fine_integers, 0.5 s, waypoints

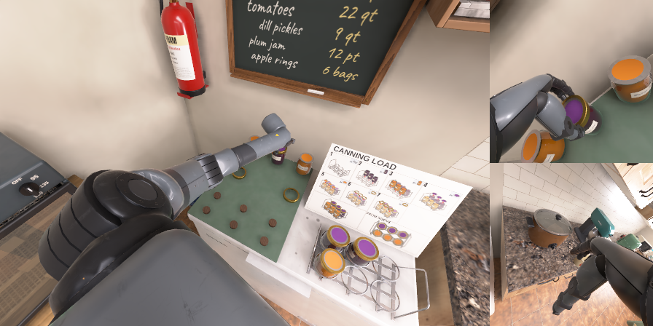R 426 -501 443, 2 -1 -100, 82 -57 2, 96, tips 17 -13 122, 29 106 123, 6 107 125, -18 107 121. L 724 344 112, 0 2 -100, -99 -14 0, 64, tips 16 -6 123, 27 -87 125, 6 -88 124, -14 -43 56. Base. Camera 106 49 741, 51 43 -75, 65 -76 0
42603,-50081,44306,27693,14401,204,9600,1685,-1270,12193,2906,10596,12349,560,10700,12461,-1797,10679,12108,72417,34437,11183,-23610,20496,208,6447,1579,-639,12319,2722,-8694,12467,560,-8778,12412,-1355,-4267,5620,0,0,0

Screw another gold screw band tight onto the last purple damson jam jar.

42917,-49963,44273,27692,14396,157,9600,1682,-1267,12195,2905,10593,12350,560,10697,12462,-1797,10676,12109,72286,34707,10136,-15604,27267,326,4964,1927,-4085,11800,2628,-7104,12372,560,-6905,12124,-1353,-4271,5611,3,0,-3
